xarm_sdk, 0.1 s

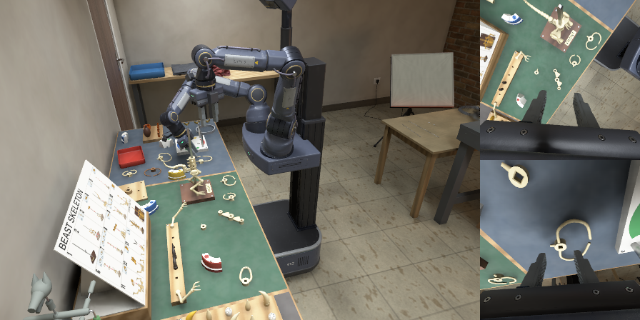R 443 -13 60, -45 8 -89, -19 -98 1, 44. L 399 371 393, 0 1 -100, -89 -45 -1, 42. Base. Camera 522 1422 849, -18 -84 -51, -97 24 -5
right.set_servo_cartesian([442.8, -12.7, 60.1, 179.7, 27.1, -11.0])
right.set_gripper_position(338)
left.set_servo_cartesian([398.5, 370.6, 392.6, -179.6, 0.3, -63.1])
left.set_gripper_position(327)
base.move(0.0, 0.0, 0.0)

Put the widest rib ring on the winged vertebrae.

right.set_servo_cartesian([439.6, -11.1, 54.0, 179.7, 27.1, -10.9])
left.set_servo_cartesian([398.8, 370.6, 392.5, -179.6, 0.3, -63.2])
